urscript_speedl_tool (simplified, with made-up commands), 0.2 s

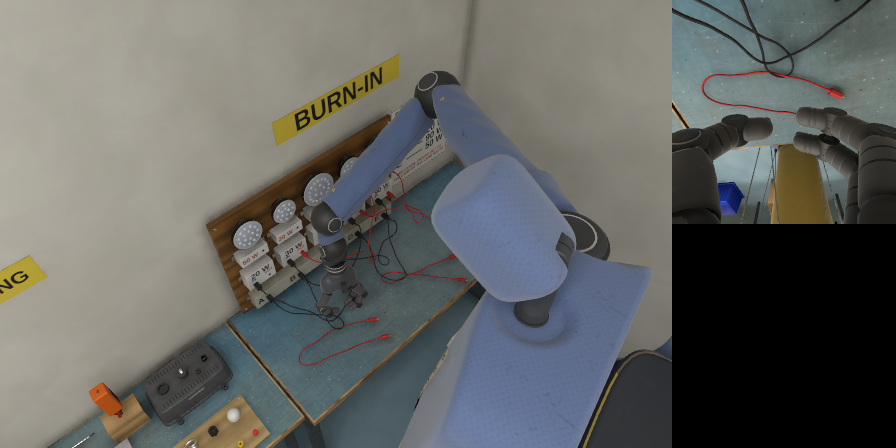R -84 1287 830, 3 99 -15, 89 4 45, 22, tips 0 -23 158, 15 21 160, -15 21 160. Base. Camera 1424, -6 73 68, 100 8 0

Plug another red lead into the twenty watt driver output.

speedl(in_tool([-0.058, 0.062, 0.032, -0.17, 0.02, -1.11]), a=5)
rq_move(219)
set_thumb([0.000, 0.000, 0.000])
set_index([0.000, 0.000, 0.000])
set_middle([0.000, 0.000, 0.000])
set_base([0.000, 0.000, 0.00])
